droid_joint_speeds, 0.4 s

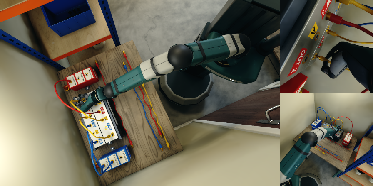R joints 47 60 68 -18 -75, 608 -619 135, 6 -91 -42, 100 7 -1, 0, tips 17 36 106, 18 57 107, 7 44 63. Torso joints 657. Base. Camera 522 -269 1032, -11 -6 -99, -42 91 -1

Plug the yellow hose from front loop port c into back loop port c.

[0.00, 0.00, 0.03, -0.03, 0.00, 0.99, 0.000, 0.000, 0.000, 0.000, 0.000, 0.000, 0.000, 0.000, 0.000, 0.000, 0.000, 0.000, 0.000]
